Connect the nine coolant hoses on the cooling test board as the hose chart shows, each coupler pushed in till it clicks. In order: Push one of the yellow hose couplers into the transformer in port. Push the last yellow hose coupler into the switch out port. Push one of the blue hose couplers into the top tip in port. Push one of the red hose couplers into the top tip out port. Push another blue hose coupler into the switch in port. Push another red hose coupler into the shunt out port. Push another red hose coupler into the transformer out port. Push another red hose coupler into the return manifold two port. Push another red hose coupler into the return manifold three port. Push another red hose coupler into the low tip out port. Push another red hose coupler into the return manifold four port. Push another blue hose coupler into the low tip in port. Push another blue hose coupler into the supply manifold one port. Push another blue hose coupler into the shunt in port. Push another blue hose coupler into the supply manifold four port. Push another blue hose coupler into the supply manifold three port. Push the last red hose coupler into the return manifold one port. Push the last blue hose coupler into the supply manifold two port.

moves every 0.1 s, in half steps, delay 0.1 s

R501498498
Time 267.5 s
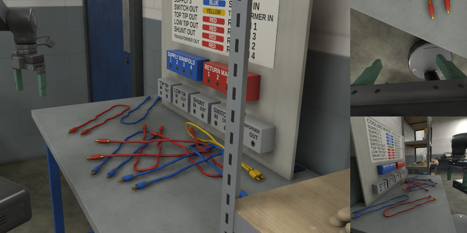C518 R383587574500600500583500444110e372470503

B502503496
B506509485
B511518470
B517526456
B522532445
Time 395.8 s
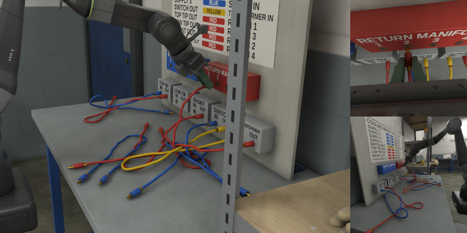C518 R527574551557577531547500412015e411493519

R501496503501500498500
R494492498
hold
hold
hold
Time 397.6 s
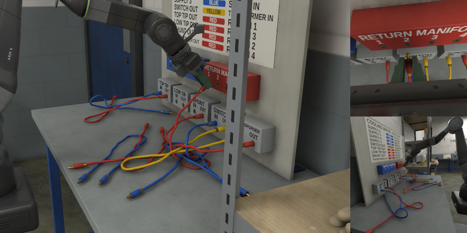C518 R525573550559575531547500412013e407491517

hold
hold
hold
R497498501
hold
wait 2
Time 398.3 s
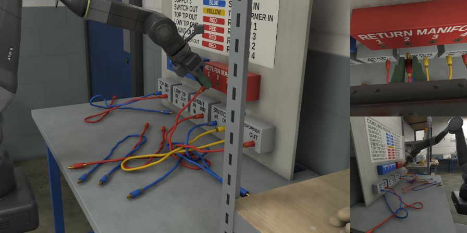C518 R525573550558575531547500412013e407491517

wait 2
R496500499490500520500
R493500497477500542500
R494500498470500555500
R497500497468500558500
R499500497472500555500
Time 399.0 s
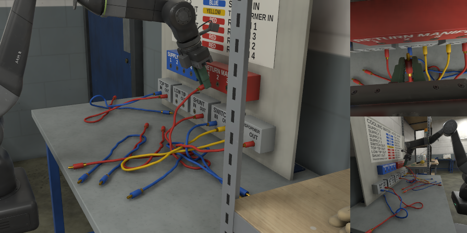C518 R524573550531594516547500412013e415495521

R498500499475500546500
R497498501485500526500
hold
hold
hold
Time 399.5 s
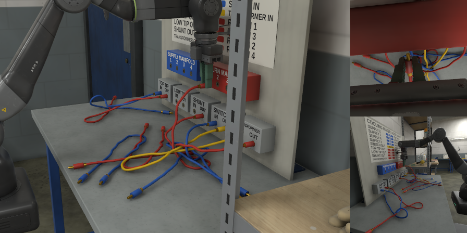C518 R524574550504600502546500411013e432506529

R509500506
R518502509499500502500
R520502510
R518498509
R509496506
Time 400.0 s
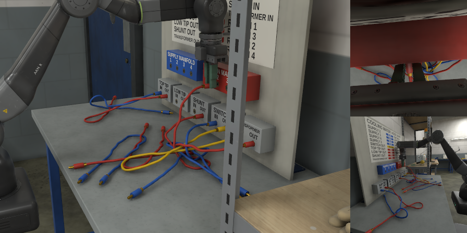C518 R528574552504600502547500411013e435509530

hold
hold
hold
hold
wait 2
R500498500
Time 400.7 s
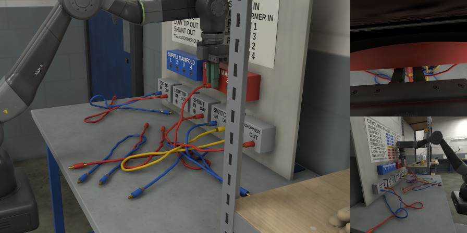C518 R529574552504600502547500411013e436510531

R502498501
hold
R501500503
hold
hold
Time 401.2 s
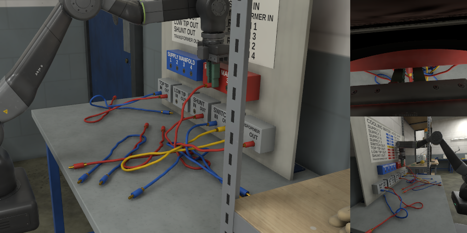C518 R530574552504600502547500411013e437510531

R502500501
hold
hold
hold
R501500503
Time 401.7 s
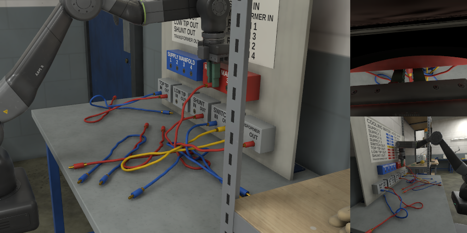C518 R530574552504600502547500412013e437511531

hold
R501500503
R503498503
hold
R503498503
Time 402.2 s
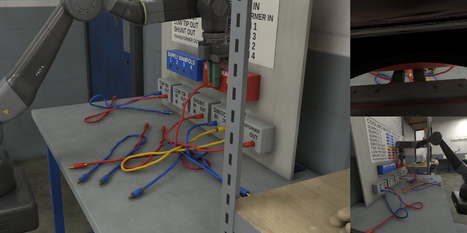C518 R530574553503600502546500411013e438511532

R501498503
hold
R501498503
R503498503500500500500
hold
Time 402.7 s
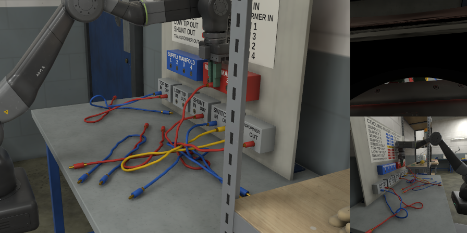C518 R531574553503600502546500411013e438512532

R503498503500500500500
R505498504
R505498504500500500500
R505498504499500502500
hold
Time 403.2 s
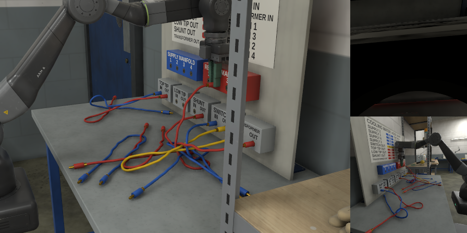C518 R531574553502600501546500411013e439513532

R503498503
R500498500500500500500
hold
hold
hold
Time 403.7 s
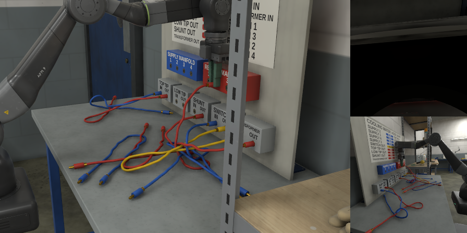C518 R531574553502600501546500411013e440513532

hold
R498498499
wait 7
R498498499500500500510
R498498499500500500509
hold
hold
hold
hold
